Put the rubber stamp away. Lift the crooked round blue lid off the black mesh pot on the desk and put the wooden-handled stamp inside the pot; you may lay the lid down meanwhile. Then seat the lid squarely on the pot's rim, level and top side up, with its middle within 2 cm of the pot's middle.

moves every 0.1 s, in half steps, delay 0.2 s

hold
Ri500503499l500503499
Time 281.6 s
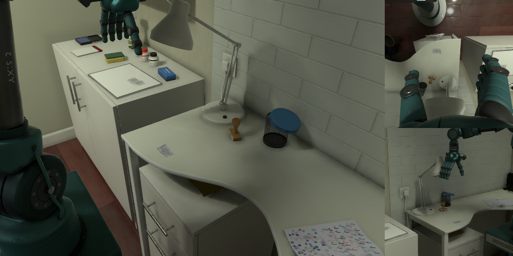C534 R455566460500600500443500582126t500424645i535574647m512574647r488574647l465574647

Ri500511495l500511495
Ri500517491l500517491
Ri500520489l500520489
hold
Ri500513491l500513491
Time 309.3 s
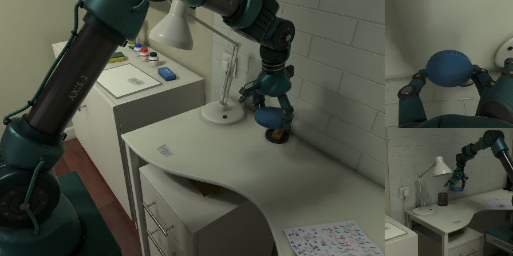C534 R562613444515598509450499587094t500443647i535604628m512555648r488556648l465603628

R534512565
R525520545
R517524528
R508516513
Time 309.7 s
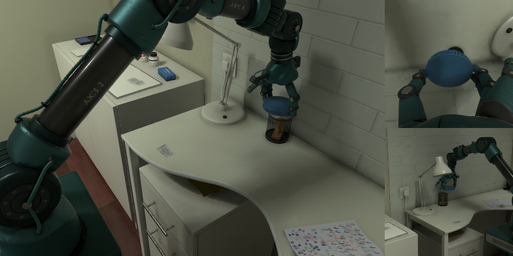C534 R571614458515598509450499587094t500443647i535604628m512555648r488556648l465603628

hold
R500500500
hold
hold
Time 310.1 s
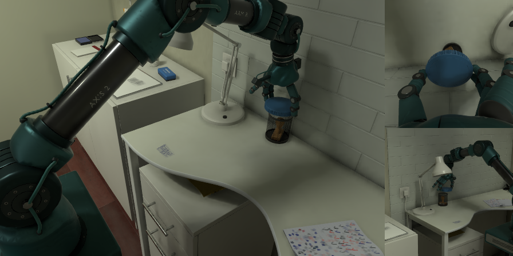C534 R572617461515598509450499587094t500443647i535604628m512555648r488556648l465603628

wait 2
R503502504500484498500
R505504509500470496500
R507504509500462496500
R507504509500462496500
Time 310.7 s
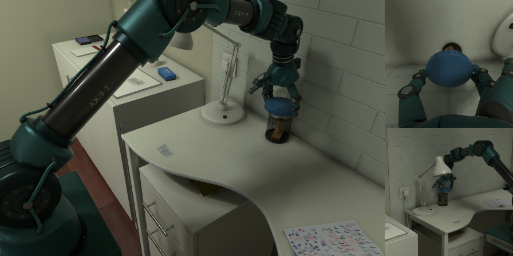C534 R573617462515598511441500581094t500443647i535604628m512555648r488556648l465603628

R507506509500460496500
R507506511503460494500
R507504511503462494500
R507506511500464496500
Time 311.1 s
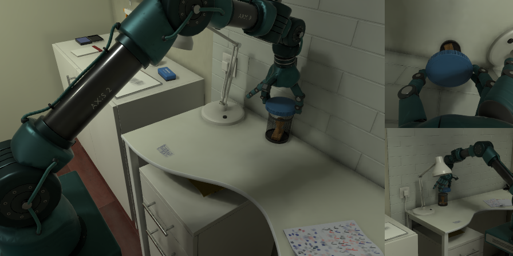C534 R574618463515598515423502564094t500443647i535604628m512555648r488556648l465603628

R507516511500468496500
R507526511502476498500
R505534507502488498500
R504538502
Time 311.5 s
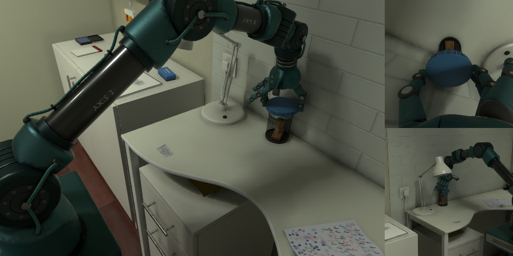C534 R575621466513597520410504542094t500443647i535604628m512555648r488556648l465603628

R500532500500500500500
R500524500
R500512500
hold
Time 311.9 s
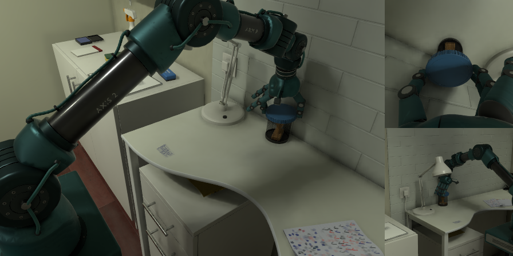C534 R576628466513597520409504541094t500443647i535604628m512555648r488556648l465603628

hold
Rt500505501m500497501r500497501
Rt500501500m500500501r500499500
Rt500499500m500501500r500501500
Rt500499500
Rt500499500m500501500r500501500
